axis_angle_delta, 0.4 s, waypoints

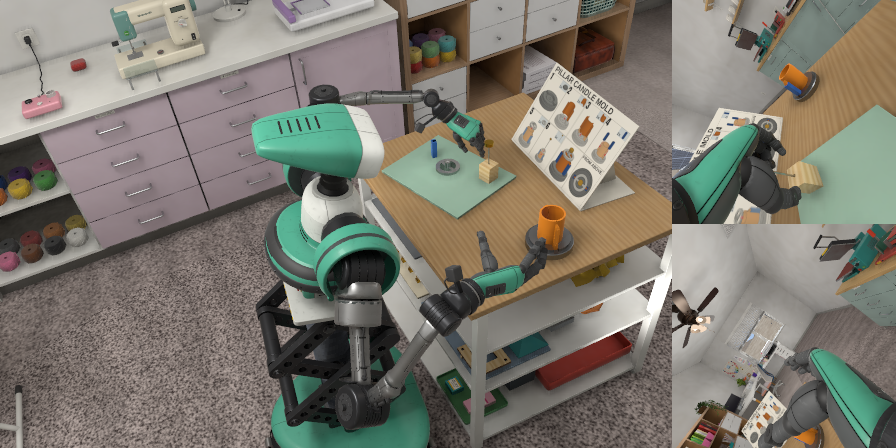R 351 -363 455, 53 85 8, 85 -52 -4, 96, tips 15 -12 123, 21 106 124, 4 106 125, -13 107 122, -28 104 102. L 569 326 138, 31 3 -95, -50 86 -14, 32, tips 15 -14 124, 15 -79 126, 7 -43 74, -10 -40 66, -22 -39 59. Base. Camera -90 -1180 1369, 9 74 -67, 96 -24 -14

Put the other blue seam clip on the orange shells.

right position: 0.0 0.0 0.0
left position: -4.0 11.9 -1.4; rotation: 0.23 0.13 -0.96 25.5; thumb: 0.0 0.0 0.0; index: 0.0 0.0 0.0; middle: 0.0 0.0 0.0; ring: 0.0 0.0 0.0; little: 0.0 0.0 0.0
base: 0.0 0.0 0.0
